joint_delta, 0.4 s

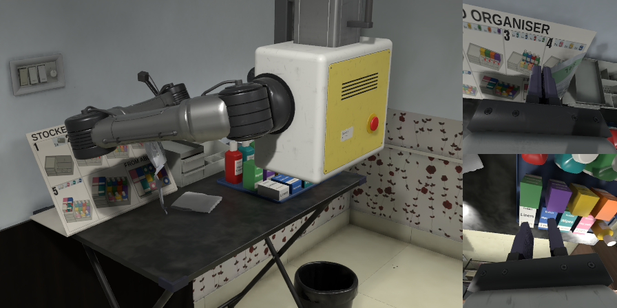R joints 75 63 -83 130 80 -89 46, 391 -266 938, 0 0 -100, 35 -94 0, 26. L joints 76 26 -85 113 14 -88 85, 591 51 1023, 90 1 -44, 1 -100 0, 2. Torso joints 312. Base. Camera -679 1087 1467, 63 -71 -33, -75 -66 -1

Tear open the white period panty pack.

R493459512386449543469500 L491543526546627478478502 T501 B500500500
